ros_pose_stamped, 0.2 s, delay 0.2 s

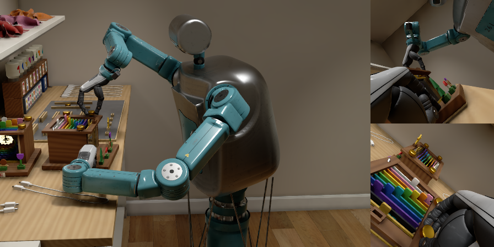R 484 -125 154, 0 1 -100, 93 -36 0, 18, tips 14 30 124, 24 63 125, 6 63 125. L 511 66 28, -24 -73 -64, 20 60 -77, 0, tips 21 -44 81, 17 -50 125, 6 -44 75. Base. Camera 705 1598 638, -30 -91 -30, -95 31 1
right_pose: {position: {x: 0.4842, y: -0.1254, z: 0.1544}, orientation: {x: -0.825, y: -0.564, z: -0.003, w: 0.004}}
right_gripper: {position: 0.0180}
right_thumb: {thumb_x: 0.0143, thumb_y: 0.0300, thumb_z: 0.1238}
right_index: {index_x: 0.0238, index_y: 0.0633, index_z: 0.1252}
right_middle: {middle_x: 0.0057, middle_y: 0.0626, middle_z: 0.1245}
left_pose: {position: {x: 0.5114, y: 0.0661, z: 0.0283}, orientation: {x: -0.142, y: -0.893, z: 0.422, w: 0.067}}
left_gripper: {position: 0.0000}
left_thumb: {thumb_x: 0.0209, thumb_y: -0.0443, thumb_z: 0.0806}
left_index: {index_x: 0.0168, index_y: -0.0504, index_z: 0.1252}
left_middle: {middle_x: 0.0061, middle_y: -0.0435, middle_z: 0.0746}
base: {forward: 0.0000, left: 0.0000, turn_left: 0.000}

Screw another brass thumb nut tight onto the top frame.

right_pose: {position: {x: 0.4846, y: -0.1256, z: 0.1544}, orientation: {x: -0.669, y: -0.743, z: 0.001, w: 0.001}}
right_gripper: {position: 0.0227}
right_thumb: {thumb_x: 0.0143, thumb_y: 0.0290, thumb_z: 0.1238}
right_index: {index_x: 0.0237, index_y: 0.0666, index_z: 0.1253}
right_middle: {middle_x: 0.0058, middle_y: 0.0646, middle_z: 0.1245}
left_pose: {position: {x: 0.5113, y: 0.0661, z: 0.0258}, orientation: {x: -0.142, y: -0.894, z: 0.420, w: 0.068}}
left_thumb: {thumb_x: 0.0214, thumb_y: -0.0441, thumb_z: 0.0806}
left_index: {index_x: 0.0166, index_y: -0.0512, index_z: 0.1244}
left_middle: {middle_x: 0.0061, middle_y: -0.0436, middle_z: 0.0746}
base: {forward: 0.0001, left: 0.0000, turn_left: 0.000}
